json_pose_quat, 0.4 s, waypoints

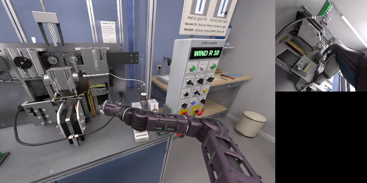R 578 -44 226, 100 -1 0, 1 100 0, 36, tips 12 6 94, 13 73 95, 5 37 62, -9 33 56, -18 33 50. Base. Head -20 26. Camera 138 -33 496, 85 -31 -44, -34 -94 0
{"arm": {"position": [0.578, -0.044, 0.226], "rotation": [0.708, 0.003, 0.706, -0.004], "gripper": 0.036, "thumb": [0.012, 0.006, 0.094], "index": [0.013, 0.073, 0.095], "middle": [0.005, 0.037, 0.062], "ring": [-0.009, 0.033, 0.056], "little": [-0.018, 0.033, 0.050]}, "base": [0.000, 0.000, 0.000], "head": [-0.350, 0.449]}

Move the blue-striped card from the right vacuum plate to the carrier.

{"arm": {"position": [0.583, -0.035, 0.220], "rotation": [0.707, 0.000, 0.707, 0.001], "middle": [0.005, 0.037, 0.063], "little": [-0.018, 0.033, 0.051]}}
